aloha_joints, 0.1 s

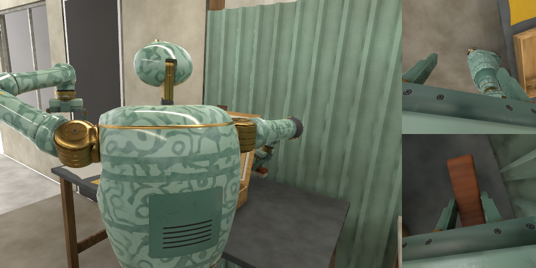R joints 97 74 -113 62 133 -63 -29, 501 -603 92, 31 13 -94, 41 -91 2, 41. L joints 136 57 -109 103 154 -122 87, 449 307 354, 0 0 -100, 0 -100 0, 110. Torso joints 319. Base. Camera -672 169 599, 91 -34 -23, -34 -94 4
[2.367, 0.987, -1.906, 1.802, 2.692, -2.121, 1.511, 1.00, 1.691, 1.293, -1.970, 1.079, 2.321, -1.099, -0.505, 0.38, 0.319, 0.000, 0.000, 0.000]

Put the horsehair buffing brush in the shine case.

[2.367, 0.988, -1.906, 1.802, 2.691, -2.121, 1.511, 1.00, 1.728, 1.441, -1.956, 1.211, 2.248, -1.111, -0.443, 0.31, 0.319, 0.000, 0.000, 0.000]
